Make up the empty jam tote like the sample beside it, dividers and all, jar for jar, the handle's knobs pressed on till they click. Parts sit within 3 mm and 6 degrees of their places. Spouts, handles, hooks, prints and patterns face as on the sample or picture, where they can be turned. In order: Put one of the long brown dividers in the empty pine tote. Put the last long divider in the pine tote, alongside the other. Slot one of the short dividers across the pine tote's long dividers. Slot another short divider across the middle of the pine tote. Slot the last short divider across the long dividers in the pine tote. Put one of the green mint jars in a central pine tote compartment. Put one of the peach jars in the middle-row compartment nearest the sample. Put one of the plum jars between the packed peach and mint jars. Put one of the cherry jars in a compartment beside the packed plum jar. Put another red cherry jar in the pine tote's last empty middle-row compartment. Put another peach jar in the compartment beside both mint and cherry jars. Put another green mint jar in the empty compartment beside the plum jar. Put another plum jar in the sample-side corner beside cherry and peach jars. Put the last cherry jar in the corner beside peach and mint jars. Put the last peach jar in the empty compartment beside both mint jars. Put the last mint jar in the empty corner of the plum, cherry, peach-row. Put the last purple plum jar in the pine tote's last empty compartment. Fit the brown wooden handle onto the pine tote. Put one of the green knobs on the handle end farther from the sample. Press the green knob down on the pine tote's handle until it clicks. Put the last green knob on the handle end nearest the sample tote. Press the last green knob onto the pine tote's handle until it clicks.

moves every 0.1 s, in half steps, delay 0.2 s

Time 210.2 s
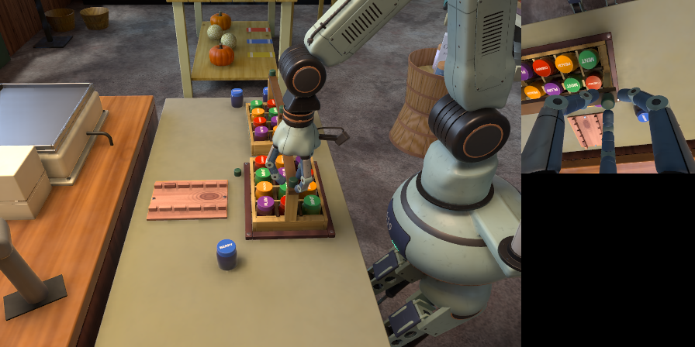C539 R517634419501600500439501421032t500476646i521512646m479512646e582516428

R500470500t500504500i496498500m504498500
R500478500t500504500i496497500m504498500
R500484500t500504500i496497500m504498500
R500490500t500504500i496497500m504498500
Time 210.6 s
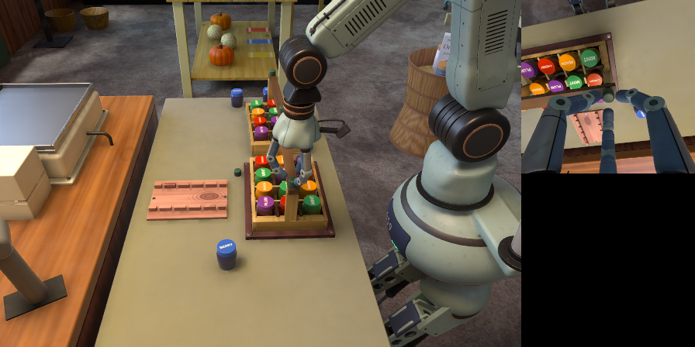C539 R517630419501600500439501421025t500480646i518511646m483510646e585515429

R500494500499500502500t500504500i496498500m504497500
R500500500t500504500i496498500m504497500
R500504500t500504500i496498500m504497500
R500508500t500504500i496497500m504498500
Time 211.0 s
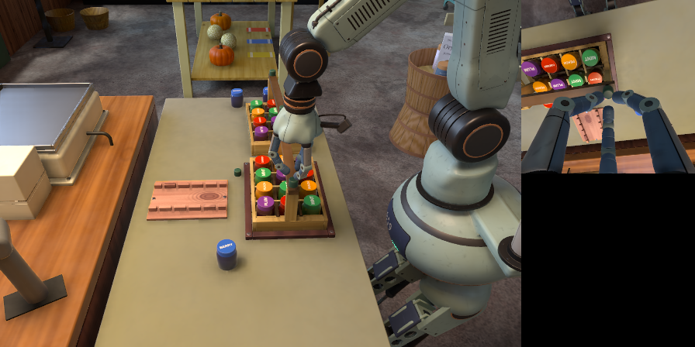C539 R517627419500600500439500421015t500485646i513507647m487508647e587514429

R500508500t500504500i496497500m504498500
R500510500t500504500i495497500m505498500
R500510500t500504501i495498500m505497500
R500510500t500504501i496498500
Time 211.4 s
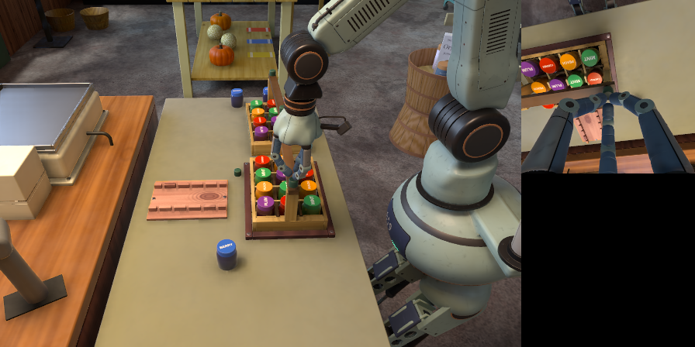C539 R517629419500600500439500421004t500490646i509505647m491505647e586515429

R500514500t500501499i497498498m503498498
R500516500t500505497i492496496m507496496
R502520501t500506497m508496496
R502522501t500509496i489494494m512494494
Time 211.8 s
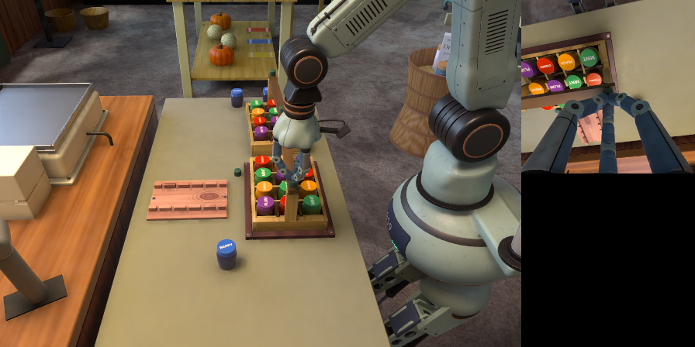C539 R516630419500600500439500421000t500492648i507503648m493504648e585515429

R502526501t500510496i488494494m513493494
R502528501t500510495i487493493m514493493
R503530499t500511495i486493492m515492492
R503528499t500512494i485492491m516491491
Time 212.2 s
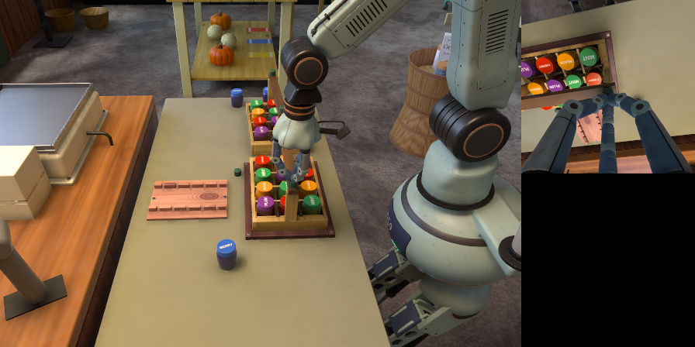C539 R516631419499600500439499421000t500492647i506503647m493504647e585515429

R503520499i484491490m517491490
R503508499t500513493i483491490m517490489
R503494499t500514492i482490488m518489488
R503482499t500514492i481490487m519489487
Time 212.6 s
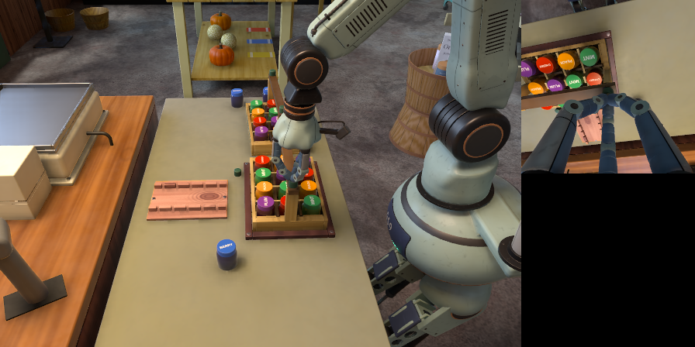C539 R516631419499600500439499421000t500493647i505503647m494504647e585515429

R502482501t500515491i480489486m520489486
R500492500t500516491i479488485m521488485
Rt500517490i478488484m522488484
Rm523487484
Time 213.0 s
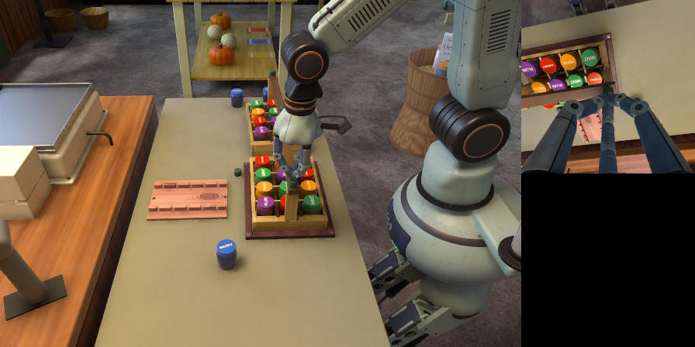C539 R517628419500600500439500421000t500493647i505503647m494503647e587515429

R500498500i477487483
R500486500t500509493i486492489m514492489
R497478505t500493498i503502497m496502497
R485488526t500483499i516509499m484509499
R471506551t500483501i517510501m483510501
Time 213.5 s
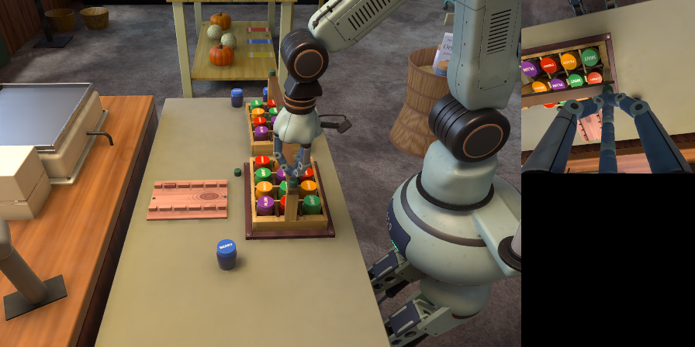C539 R517627419500600500439500421000t500493647i506502647m495503647e587514429

R458522568i513508502m487508502
R450532579t500496501
R448538586
R448540586
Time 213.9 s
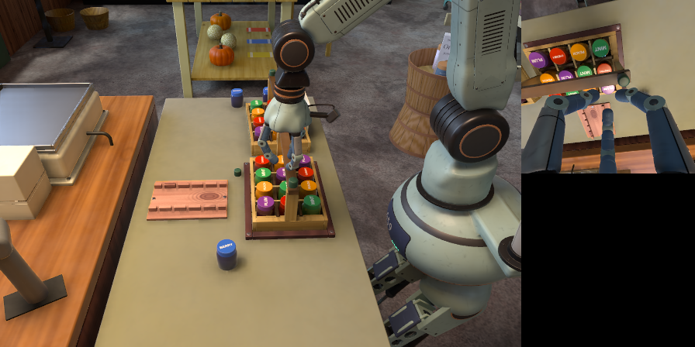C539 R511627428500600499439500421031t500476646i520511646m480511647e583515429

R450542582t500501500i499500500m501500500
R451544581
R450548579
R451552578
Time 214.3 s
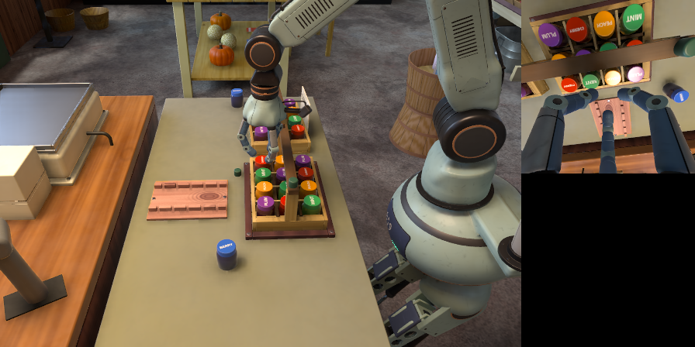C539 R500636447501600499439500421034t500475647i522512647m478512647e568521434

R456560574502502501500
R459566569
R466570554
R475568538
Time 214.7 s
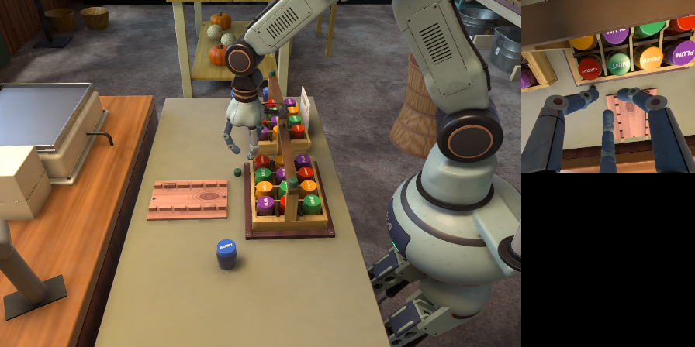C539 R489647464501600499438500421033t500476647i521512647m479512647e553530442

R486552522
R494536508
R499518502
hold
